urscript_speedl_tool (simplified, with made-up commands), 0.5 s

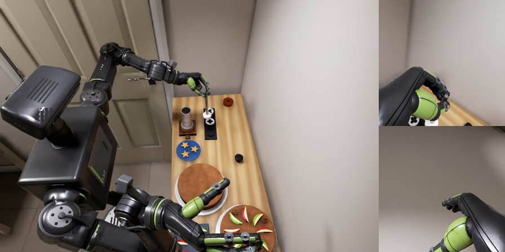R 66 420 140, 93 -17 33, 30 -21 -93, 96, tips 15 -12 123, 21 106 124, 4 106 125, -13 107 122, -28 104 102. L 36 699 730, 61 58 -54, -68 2 -73, 5, tips 15 -37 124, 24 -56 126, 7 -58 125, -9 -41 57, -21 -40 52. Base. Camera 992, -4 78 62, 100 5 0

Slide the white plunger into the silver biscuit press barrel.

right: speedl(in_tool([0.001, 0.000, -0.001, 0.00, 0.00, 0.00]), a=5)
right: rq_move(0)
right: set_thumb([0.000, 0.000, 0.000])
right: set_index([0.000, 0.000, 0.000])
right: set_middle([0.000, 0.000, 0.000])
right: set_ring([0.000, 0.000, 0.000])
right: set_little([0.000, 0.000, 0.000])
left: speedl(in_tool([-0.050, 0.067, -0.168, -0.20, -0.03, 0.17]), a=5)
left: rq_move(255)
left: set_thumb([0.002, -0.002, 0.000])
left: set_index([0.000, 0.000, 0.000])
left: set_middle([0.000, 0.000, 0.000])
left: set_ring([-0.001, -0.004, -0.004])
left: set_little([-0.002, -0.004, -0.004])
set_base([0.000, 0.000, 0.000])
